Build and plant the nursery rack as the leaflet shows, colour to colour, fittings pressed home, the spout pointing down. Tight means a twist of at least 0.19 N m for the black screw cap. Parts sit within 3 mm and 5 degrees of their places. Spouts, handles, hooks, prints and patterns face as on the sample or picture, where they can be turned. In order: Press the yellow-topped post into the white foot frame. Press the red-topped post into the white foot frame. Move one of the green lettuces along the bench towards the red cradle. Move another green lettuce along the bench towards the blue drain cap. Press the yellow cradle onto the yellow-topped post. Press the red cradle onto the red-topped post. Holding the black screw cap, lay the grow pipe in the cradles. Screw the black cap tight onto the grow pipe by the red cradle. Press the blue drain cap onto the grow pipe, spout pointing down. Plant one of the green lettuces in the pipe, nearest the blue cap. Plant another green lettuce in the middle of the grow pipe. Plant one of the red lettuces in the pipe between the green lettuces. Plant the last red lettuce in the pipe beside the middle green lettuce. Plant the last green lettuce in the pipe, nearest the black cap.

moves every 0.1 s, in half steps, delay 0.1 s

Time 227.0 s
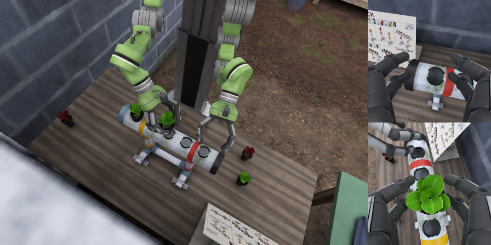C561 R504660338551575458436500423045t519470646i518530646m482531647r482469647e478637438 L542665323474562426406500533065t518541646i518459646m482460646r482541646e565681423

hold
hold
hold
Rm500493499
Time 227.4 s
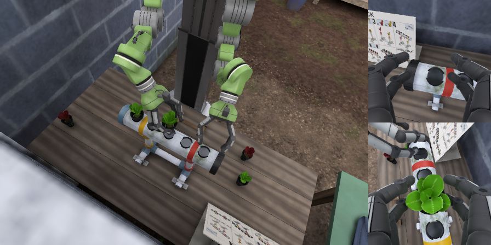C561 R506660339552575458436501423045t519470646i518530646m482531647r482469647e479638439 L542665323474562426406500533065t518541646i518459646m482460646r482541646e565681423

Rr500508498
R499498507 L498496505
hold
R498500505
R497498504 L497498504
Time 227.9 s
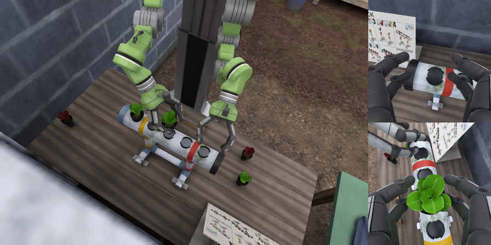C561 R506660340552575458436501423045t519470646i518530646m482531647r482469647e479638439 L542664323474562426406500533065t518541646i518459646m482460646r482541646e565681423

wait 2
Rm500492499
R500500504
R498506505m500492498
R499512507501500497500e498520496 Le499498498
R499518507m500491498e498528496 Le499496498
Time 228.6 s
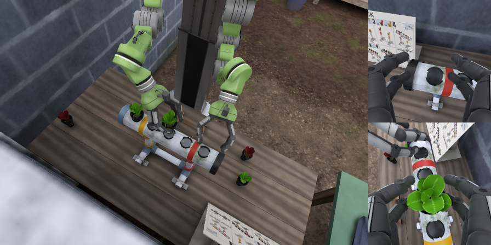C561 R506661340552575458436501423045t519470646i518530646m482531647r482470647e478638440 L541664323474562426406500533065t518541646i518459646m482460646r482541646e565681423

R499522507
R500520504
R499518503
R499518503r500508498
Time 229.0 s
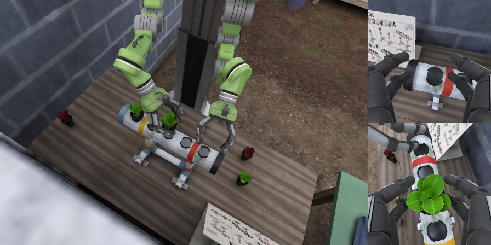C561 R506665340553574458436502423045t519470646i518530646m482531647r482469647e478643440 L541664323474562426406500533065t518541646i518459646m482460646r482541646e565681423

R499518503
R499524503
R499530503r500509499
R499530503
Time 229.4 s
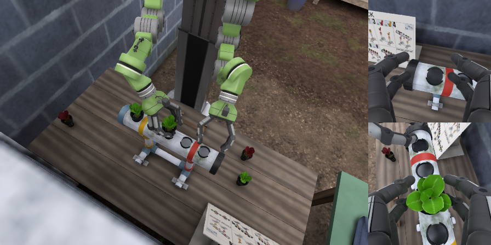C561 R506670340553574458436502423045t519470646i518530646m482531647r482469646e478646440 L541664323474562426406500533065t518541646i518459646m482460646r482541646e565681423

R499524503m500491498
R500520504
R500514504
R499508503
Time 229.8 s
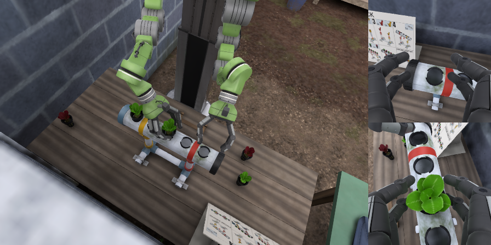C561 R506675340553574458436502423045t519470646i518530646m482531647r482469647e478649441 L541664323474562426406500533065t518541646i518459646m482460646r482541646e565681423

R499502503t500494501i500506501m500498499r500502499
R499500503t500492500i500508500m500501499r500499499
Ri500507500m500502499r500498499
Rt500497500m500503499r500497499
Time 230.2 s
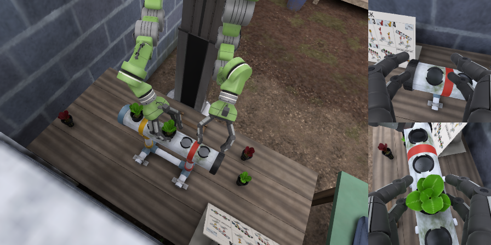C561 R506677340553574458436502423054t519465647i518534647m482532646r482468647e478650441 L541664323474562426406500533065t518541646i518459646m482460646r482541646e565681423

Rm500503500r500497500
Rm500504501r500496500
Rm500504501r500496501
hold
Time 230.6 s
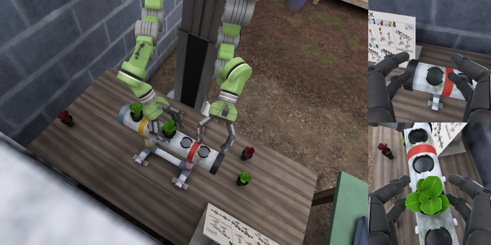C561 R506677340553574458436502423060t519462647i518538646m482535646r482465646e478650441 L541664323474562426406500533065t518541646i518459646m482460646r482541646e565681423

hold
hold
hold
R492490511t500497500i500503500m500504500r500497500
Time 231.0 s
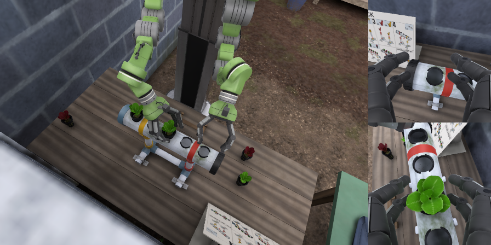C561 R506677340553574458436502423060t519462647i518538646m482537646r482462647e478650441 L541664323474562426406500533065t518541646i518459646m482460646r482541646e565681423

R479480520
R462464534m500503500
R444450544
R425442542500506500500
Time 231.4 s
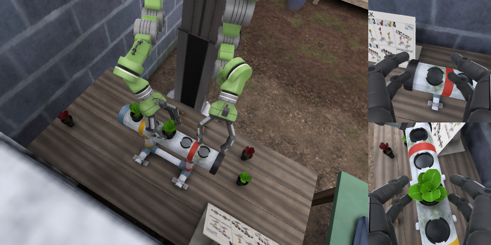C561 R502673343552574458436502423065t519459647i518540646m482541646r482460647e477649444 L541665323474562426406500533065t518541646i518459646m482460646r482541646e565681423

R411442536502514499500
R401448528502520499500
R396456522502522499500
R393468521502524499500
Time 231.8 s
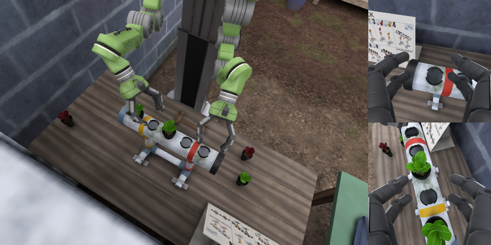C561 R484662350549574453430502429066t519459647i518541646m482541646r482460647e470645449 L541664323474562426406500533065t518541646i518459646m482460646r482541646e565681423

R390480523500526500500e464500517 Le499498498
R390498527498528501500
R392514531498530501500
R396528535498528501500
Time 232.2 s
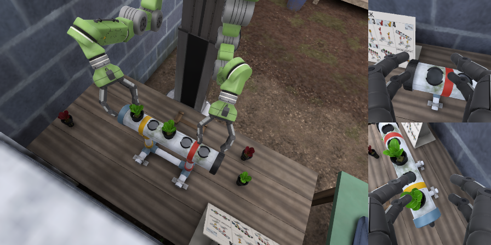C561 R461658354540574445418502443066t519459647i518541646m482541646r482460647e463644453 L541664323474562426406500533065t518541646i518459646m482460646r482541646e565681423

R402542537498528501500
R407554538496528502500
R414562539495528503500
R419566543495526503500
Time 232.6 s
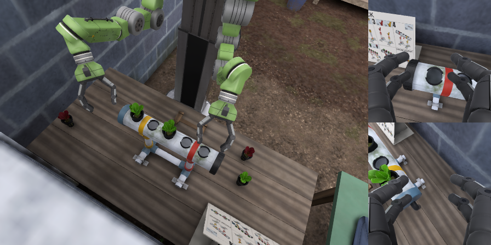C561 R440666361527573437408501461066t519459647i518541646m482541646r482460647e458651462 L541664323474562426406500533065t518541646i518459646m482460646r482541646e565681423

R422568546495526503500
R423568548494526501500
R425570551494526501500
R424570554494526501500
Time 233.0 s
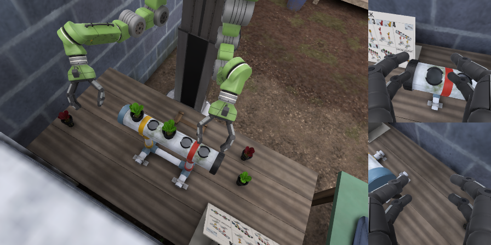C561 R423680369514570430402499479066t519459647i518541646m482541646r482460647e458662471 L541664323474562426406500533065t518541646i518459646m482460646r482541646e565681423

R427568555494526501500
R428566556494526501500
R430568560494526501500
R431566562494526501500
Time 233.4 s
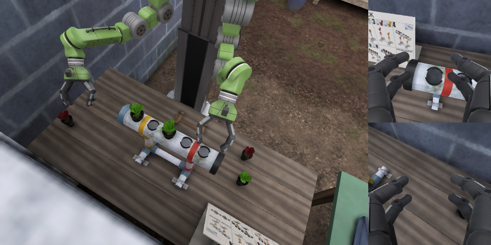C561 R406695380500567426400498498066t519459647i518541646m482541646r482460647e459671480 L541664323474562426406500533065t518541646i518459646m482460646r482541646e565681423

R433568561494524501500
R433568561494524501500
R435568562493524499500
R439564560493524499500
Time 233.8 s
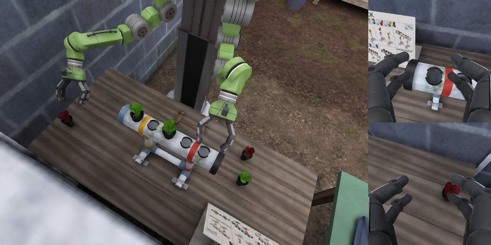C561 R391709393487563424401498515066t519459647i518541646m482541646r482460647e461678487 L541664324474562426406500533065t518541646i518459646m482460646r482541646e565681423

R447558553496520500500
R462542539498516501500
R477524526498510501500
R490510512
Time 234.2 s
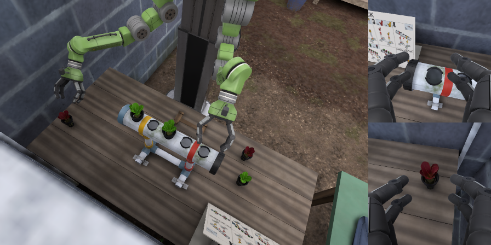C561 R380721403477561424404500529066t519459647i518541646m482541646r482460647e461682491 L541664324474562426406500533065t518541646i518459646m482460646r482541646e565681423

R498502505
hold
hold
hold
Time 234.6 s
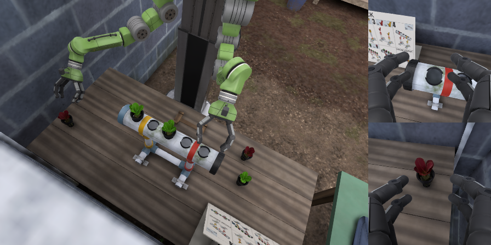C561 R378723405475560424405500531066t519459647i518541646m482541646r482460647e461683491 L541664323474562426406500533065t518541646i518459646m482460646r482541646e565681423

hold
R502498499
R504498498
hold
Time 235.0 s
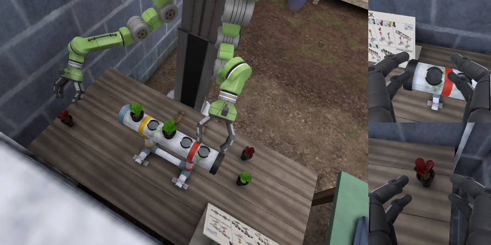C561 R378723405475560424405500531066t519459647i518541646m482541646r482460647e461683491 L541664323474562426406500533065t518541646i518459646m482460646r482541646e565681423

hold
hold
hold
hold
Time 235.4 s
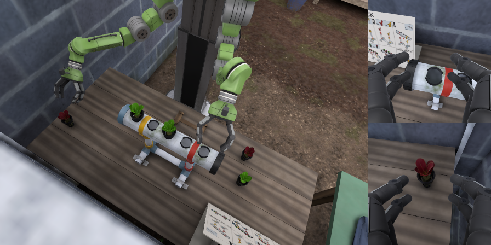C561 R379723405475560424405500531066t519459647i518541646m482541646r482460647e461683491 L541664323474562426406500533065t518541646i518459646m482460646r482541646e565681423

R501504493502500499500e494490494 Le501492506
R500510484505500497500
R499522469510500497500
R498532458513502495500t500501500i500499500m500499500r500501500
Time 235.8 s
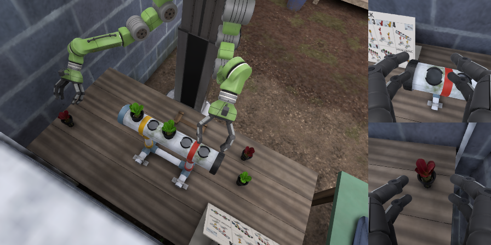C561 R379723403476562425405500531066t519459647i518541646m482541646r482460647e460682490 L541664324474562426406500533065t518541646i518459646m482460646r482541646e565680424

R494532451516502496500
R492532450516500496500
R490532451516500496500
R488530456515500494500
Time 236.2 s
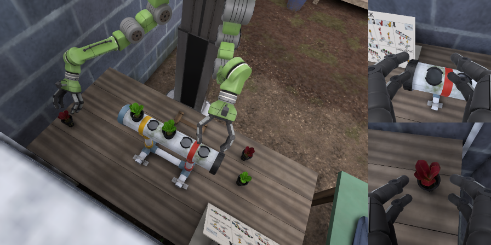C561 R378730394477569431405500531065t519460647i518540646m482540646r482460647e453679482 L541664323474562426406501533065t518541646i518459646m482460646r482541646e565680424

R490524464512500496500
R492518472506500499500
R494514480t500504500i500494500m500494500r500506500
R497510486502500499500t500502500i500498500m500498500r500501500
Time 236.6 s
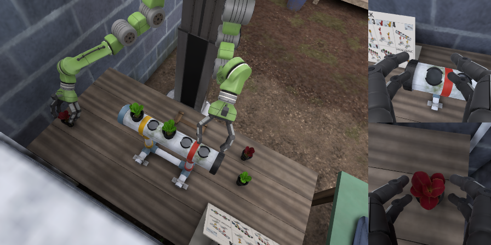C561 R375737385480576438405500531064t519460647i518540646m482540646r482460647e446676473 L541664323474562426406501533065t518541646i518459646m482460646r482541646e565680424

R499504494t500504500i500494500m500495500r500506500
Rt500499500i500502500m500501500r500498500
R501498502t500499500i500502500r500498500
Rt500503500i500497500m500497500r500503500
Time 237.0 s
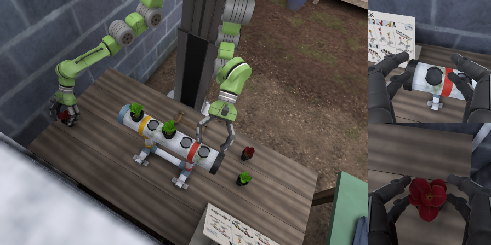C561 R374739383480577439405500531057t519463647i518536647m482536647r482464647e444675471 L541664323474562426406500533065t518541646i518459646m482460646r482541646e565680424

Rt500505500i500495500m500495500r500505500
Rt500505500
Rt500502500i500499500m500499500r500501500
Rt500504499i500494499m500494499r500506499
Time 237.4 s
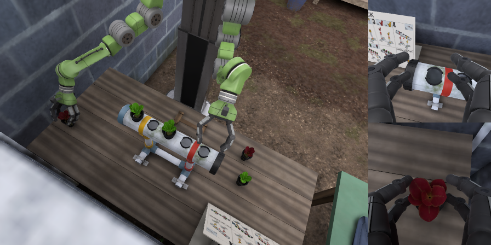C561 R374739383480577439405500531051t519466647i518533647m482533647r482467647e444675470 L541664324474562426406500533065t518541646i518459646m482460646r482541646e565680424

Rt500502500i500498500m500498500r500503500
Rt500503499i500496499m500496499r500504499
Rt500505499i500493499m500492499r500509498
hold
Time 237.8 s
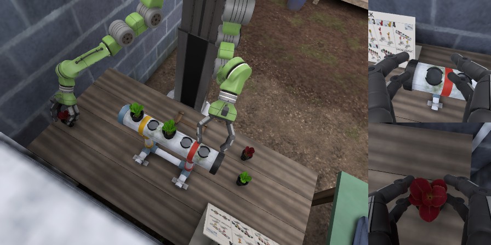C561 R374739383480577439405500531045t519469646i518530646m482532646r482468647e444675471 L541664323474562426406501533065t518541646i518459646m482460646r482541646e565680424

Rt500499501i500502501m500499500r500501500
Rm500499500
hold
Rm500498500
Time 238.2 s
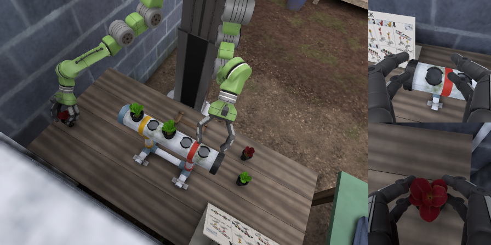C561 R374739383480577439405500531041t519471646i518528646m482532647r482468647e444675471 L541664323474562426406501533065t518541646i518459646m482460646r482541646e565680424

Rm500497500r500502500
hold
Rr500503500
R503486501m500497500
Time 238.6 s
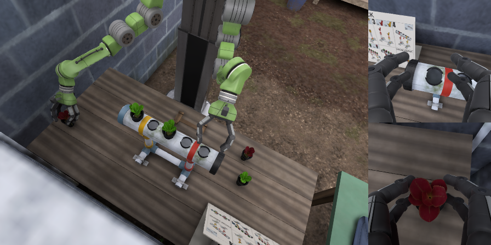C561 R374739383480577439405500531044t519470647i518530647m482531647r482468647e444675471 L541664323474562426406500533065t518541646i518459646m482460646r482541646e565680424

R504470500r500504500
R515446494500494500500m500496500
R531428486500488500500r500504499
R551424473500480500500m500496499
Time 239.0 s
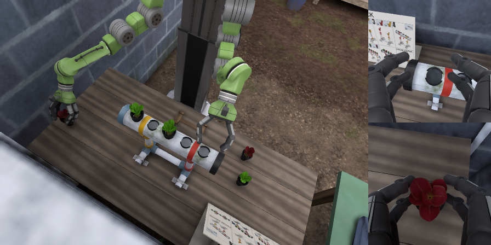C561 R375735382480577439405500531044t519470647i518530647m482532647r482468647e445674471 L541664323474562426406501533065t518541646i518459646m482460646r482541646e565680424

R569428463500474500500r500504499
R577430457499470498500m500495499r500504499
R578430456499470498500r500505499
R578432456499470498500m500495499
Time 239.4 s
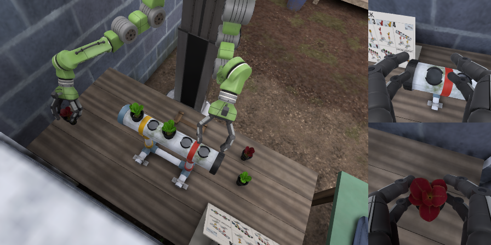C561 R388718375491577436401500514044t519470647i518530647m482531647r482469647e449669470 L541664324474562426406501533065t518541646i518459646m482460646r482541646e565680424

R579432458499468498500
R579432458499468498500
R579430458501470497500
R578430456501470497500r500506499
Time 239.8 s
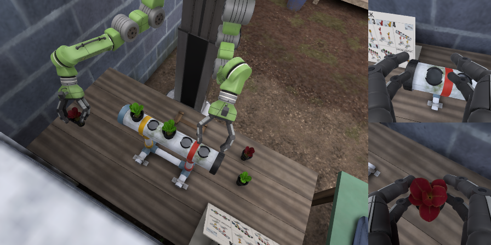C561 R403706367504576436400501494044t519470647i518530647m482531647r482469647e451663465 L541664323474562426406501533065t518541646i518459646m482460646r482541646e565680424

R579430458499468498500m500494499
R579432458499468498500e501464459
R578432459501468497500e500470453 Le498498496
R578432459501470497500m500494498e501462452
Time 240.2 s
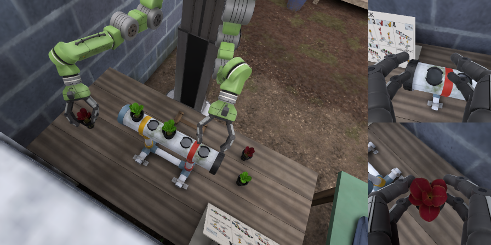C561 R420692357519576438404502473044t519470647i518530647m482531647r482469647e452655458 L541664323474562426406501533065t518541646i518459646m482460646r482541646e565680424

R577430457499470498500e501462447 Le500494500
R579430458499470498500r500507499e504456448
R580436459499470498500m500494499e507458444 Le499506494
R584436462499470498500
